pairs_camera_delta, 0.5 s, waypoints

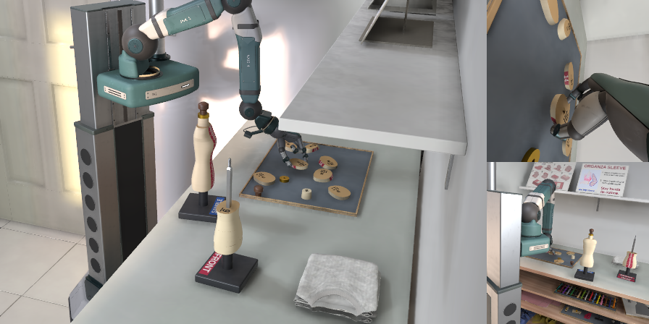R 181 -3 1964, 33 93 -16, 84 -22 50, 33, tips 15 13 124, 16 78 125, 6 43 69. Base. Camera 861, 3 -91 -42

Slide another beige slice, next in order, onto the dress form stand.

position x=-7 y=-38 z=-46 rotation rx=+0.0 ry=+2.7 rz=+1.4 grip=-15 thumb thumb_x=+0 thumb_y=+4 thumb_z=+0 index index_x=+0 index_y=-4 index_z=+0 middle middle_x=+0 middle_y=+0 middle_z=+0 | base forward=+0 left=+0 turn_left=+0.0
